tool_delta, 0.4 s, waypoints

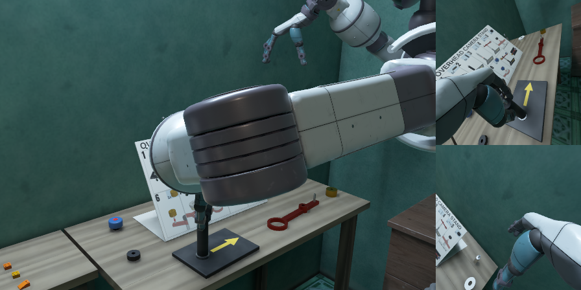R 244 159 1511, 0 100 0, -86 0 51, 119, tips 21 -14 152, 34 130 154, 9 130 155. L -36 503 941, 1 100 0, -9 0 -100, 23, tips 22 -36 152, 33 -81 154, 9 -78 154. Camera 627, 0 31 95, 100 -1 0

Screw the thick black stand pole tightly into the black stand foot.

R500500499500500500500t500500500i499500500m499500500 L500498500499500571484t500487497i499506499m500507498
